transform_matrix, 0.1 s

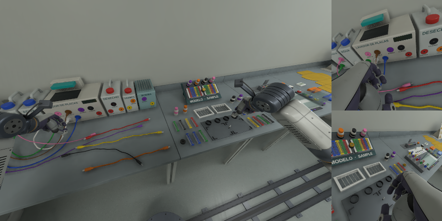R 532 -343 195, 19 22 -96, 74 -67 -1, 13, tips 17 28 106, 17 67 108, 6 44 74, -10 40 66, -21 39 60. L 453 462 167, 18 -23 -96, -78 -62 1, 13, tips 17 -27 106, 17 -67 108, 7 -43 74, -10 -40 66, -22 -39 60. Base. Head 0 43. Camera 134 -1 580, 73 0 -68, 0 -100 0
right matrix: 0.642 0.743 0.190 0.532 0.709 -0.670 0.220 -0.343 0.291 -0.006 -0.957 0.195; gripper: 0.013; thumb: 0.017 0.028 0.106; index: 0.017 0.067 0.108; middle: 0.006 0.044 0.074; ring: -0.010 0.040 0.066; little: -0.021 0.039 0.060
left matrix: 0.595 -0.784 0.176 0.453 -0.749 -0.621 -0.231 0.462 0.291 0.005 -0.957 0.167; gripper: 0.013; thumb: 0.017 -0.027 0.106; index: 0.017 -0.067 0.108; middle: 0.007 -0.043 0.074; ring: -0.010 -0.040 0.066; little: -0.022 -0.039 0.060
base: 0.000 0.000 0.000
head: 0.000 0.750

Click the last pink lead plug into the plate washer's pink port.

right matrix: 0.643 0.742 0.190 0.531 0.710 -0.670 0.218 -0.342 0.289 -0.005 -0.957 0.196; thumb: 0.016 0.027 0.107; index: 0.017 0.066 0.108
left matrix: 0.594 -0.784 0.180 0.453 -0.749 -0.621 -0.233 0.463 0.294 0.004 -0.956 0.167; index: 0.018 -0.067 0.107; middle: 0.007 -0.044 0.074; little: -0.021 -0.039 0.060
base: 0.002 -0.006 -0.046
